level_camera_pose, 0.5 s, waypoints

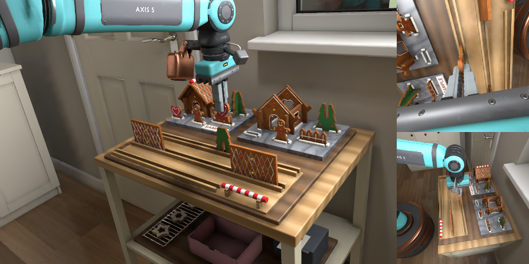R 16 322 823, -1 100 0, -64 0 -77, 6. Camera 482, -5 42 90, 99 13 0
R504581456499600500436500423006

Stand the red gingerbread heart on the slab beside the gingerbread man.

R519591472500600500436500423004
